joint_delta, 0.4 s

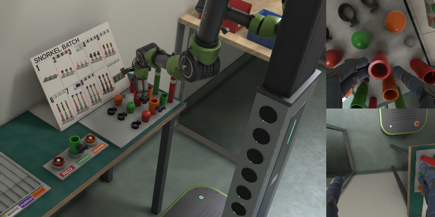R joints -7 -19 112 -40 -97 -87, 334 -260 972, 0 0 -100, 0 100 0, 126, tips 0 -75 146, 12 74 147, -12 74 147. L joints -24 -1 71 12 -31 161, 455 42 834, 1 0 -100, 83 -57 0, 42, tips 0 30 145, 12 -30 146, -12 -29 146. Torso joints 840. Base. Camera -468 1309 1984, 42 -67 -62, -80 -60 10

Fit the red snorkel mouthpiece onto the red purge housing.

Ri500500500m500500500 L500492527494481507488t500494500i500506500m500506500 B500500500
